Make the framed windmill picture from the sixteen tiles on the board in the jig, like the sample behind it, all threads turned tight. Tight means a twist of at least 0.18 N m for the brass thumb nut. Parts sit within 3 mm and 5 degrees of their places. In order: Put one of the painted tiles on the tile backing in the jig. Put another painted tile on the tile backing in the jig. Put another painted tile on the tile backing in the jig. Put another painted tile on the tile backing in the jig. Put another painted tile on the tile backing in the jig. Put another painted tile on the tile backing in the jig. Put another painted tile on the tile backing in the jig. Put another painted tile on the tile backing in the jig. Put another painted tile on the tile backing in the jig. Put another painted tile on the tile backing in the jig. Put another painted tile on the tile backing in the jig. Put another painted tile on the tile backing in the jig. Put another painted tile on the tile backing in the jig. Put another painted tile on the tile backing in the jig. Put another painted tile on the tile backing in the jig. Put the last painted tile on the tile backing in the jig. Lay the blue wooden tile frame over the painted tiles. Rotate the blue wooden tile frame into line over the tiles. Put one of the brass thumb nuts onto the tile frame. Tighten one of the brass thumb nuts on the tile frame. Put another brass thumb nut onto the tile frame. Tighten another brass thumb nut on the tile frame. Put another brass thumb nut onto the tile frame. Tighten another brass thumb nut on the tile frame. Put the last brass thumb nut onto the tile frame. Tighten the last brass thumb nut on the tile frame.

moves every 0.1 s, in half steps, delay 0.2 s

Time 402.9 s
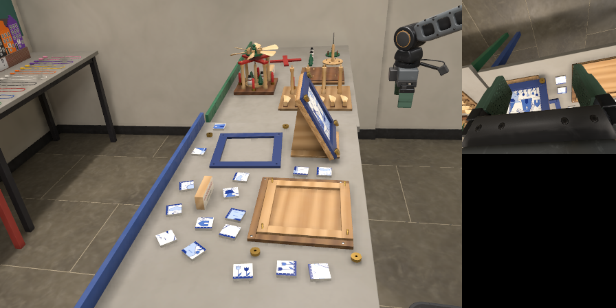C530 R625637545500600499476499403094e668557479

hold
R500494500
R500480500e500482500
R500466500e500464500
R500460500e499456502
R500466500e499460502
R500478500e499474502
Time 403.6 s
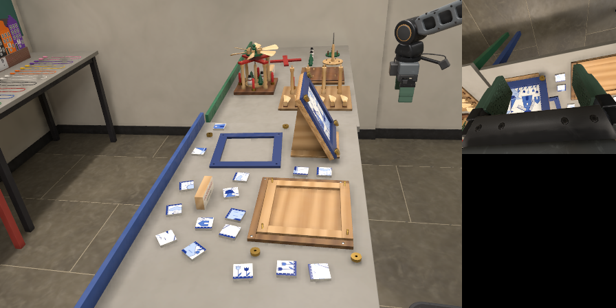C530 R625631545500600499476499403094e668553479

hold
hold
hold
hold
hold
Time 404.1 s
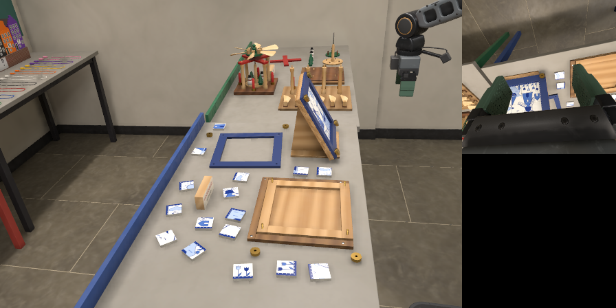C530 R625628545500600499476499403094e668548479

B500500503
B500500512
B500500525
R498500499 B500500539
B499500550
R499500497 B499500560
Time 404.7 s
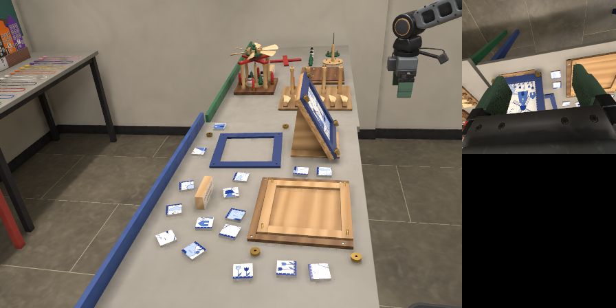C530 R621628541500600499481499402094e668548478

B499500567
B499500573
B499500576
R500500500 B500500577
B500500576
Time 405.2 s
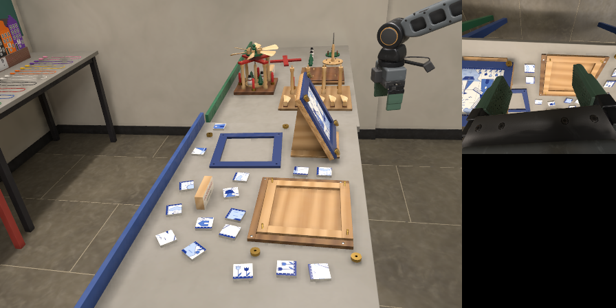C530 R603628521500600499505499400094e664548471

B499500572
B499500566
B499500558
B499500548
B500500536
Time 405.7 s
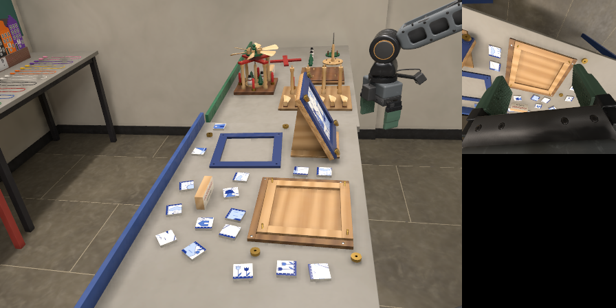C530 R590628494500600499531499405094e661548462

R501500503 B500500524
R499500502 B500500510
R501500503 B504500502
B515500500
B527500501
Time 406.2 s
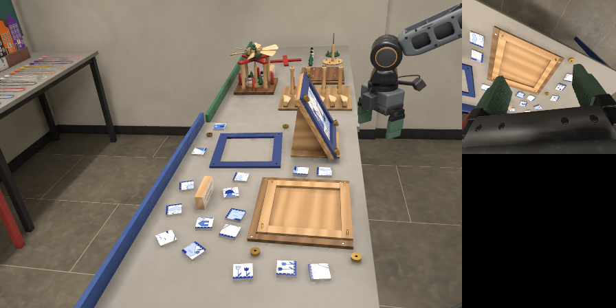C530 R586628483500600499541499409094e661548458

B538500502
B548500502
B556500503
B561500504
B564500504
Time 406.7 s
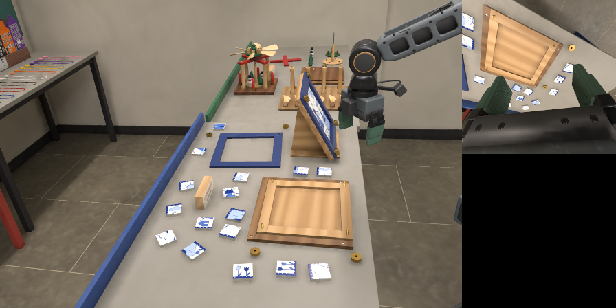C530 R569628475500600499541499409094e647548451

B565500504
R498500499 B563500504
B560500504
B553500504
B545500503
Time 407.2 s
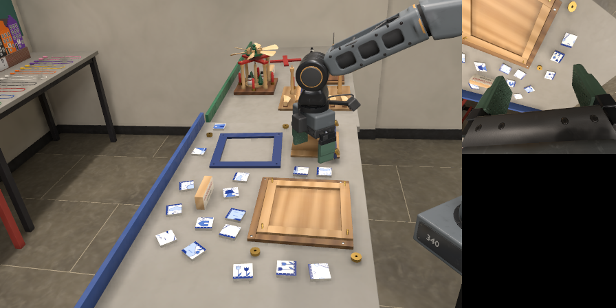C530 R537628459500600499542499409094e616548437

B534500502
B522500501
B510500501
hold
hold
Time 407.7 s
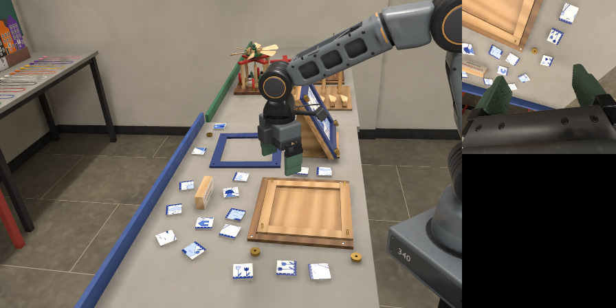C530 R520628450501600499543499410094e596548427

hold
hold
B500500498
B500500491
B501500478
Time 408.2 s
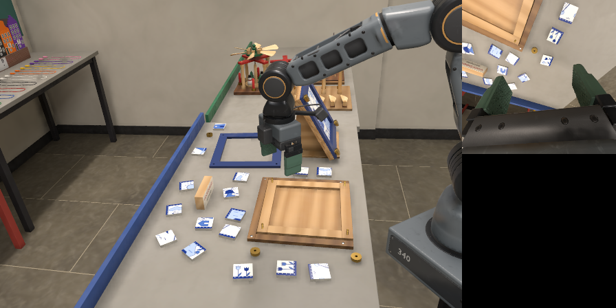C530 R520628450500600499543499410094e595548427

R499500502 B502500463
B503500450
B503500441
B503500434
R502500501 B503500428
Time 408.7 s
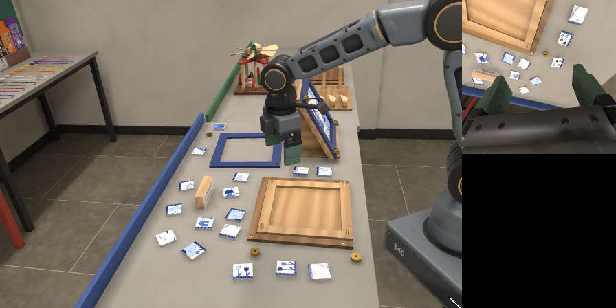C530 R523628463500600499532499405094e595548430

B504500424
B504500423
B504500425
B504500428
B503500434
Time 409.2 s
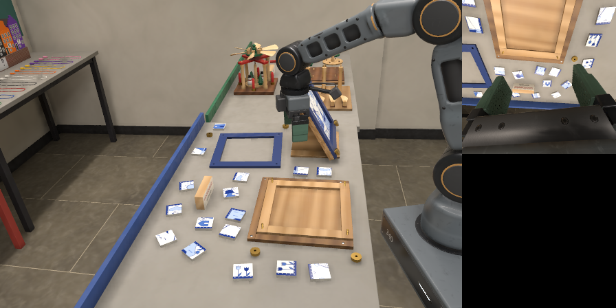C530 R535628490500600499505499400094e595548439

B503500442
B502500453
B502500464
R498500499 B501500477
hold
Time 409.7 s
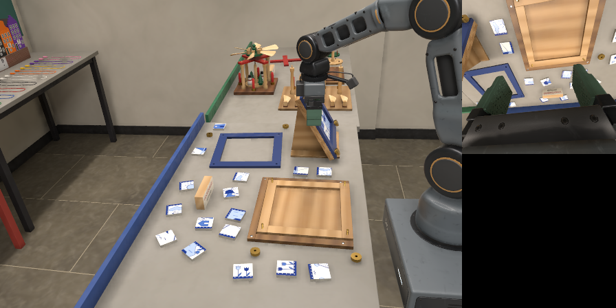C530 R550628509500600499483499401094e598548446

hold
hold
R477522492500484500468 B500500499
R449544483502466501500
R422566476502456501500
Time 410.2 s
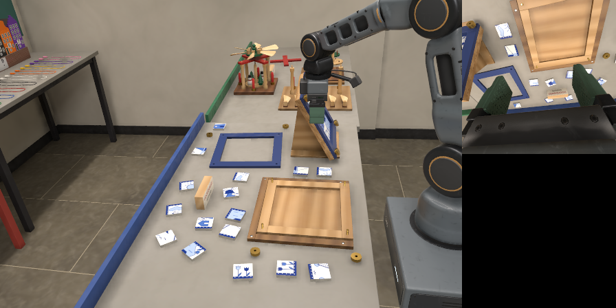C530 R552628511500600499482499402094e598548447

R403580468500450500500
R394588465500444500500
R394590465500440500500
R394590465500438500500
R393590466499438502500
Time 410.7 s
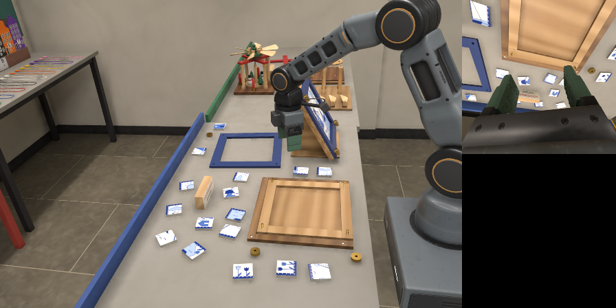C530 R528648504501600500527500404065e584554454

R393590466499438502500
R396588465501440503500
R401584467501442503500
R413576471499446502500
R434558478499452502500
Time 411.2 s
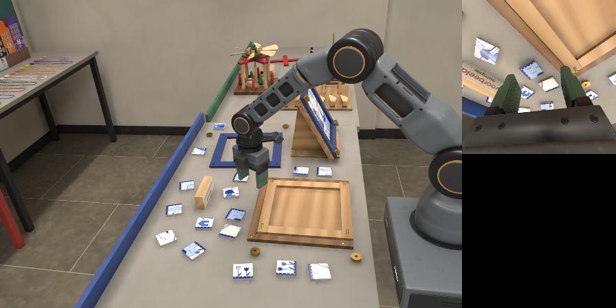C530 R500672494500600500574500433062e561571459

R456538487502462501500
R478518495502478501500
R492506497499492502500
hold
hold
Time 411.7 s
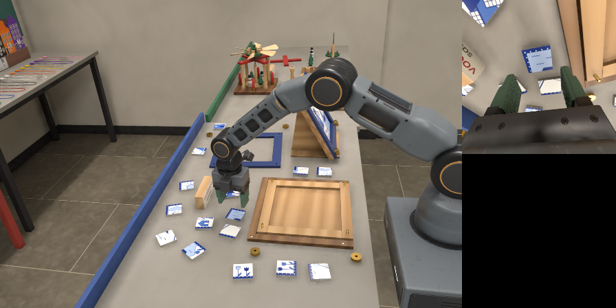C530 R488683490500600500592500462062e550585459

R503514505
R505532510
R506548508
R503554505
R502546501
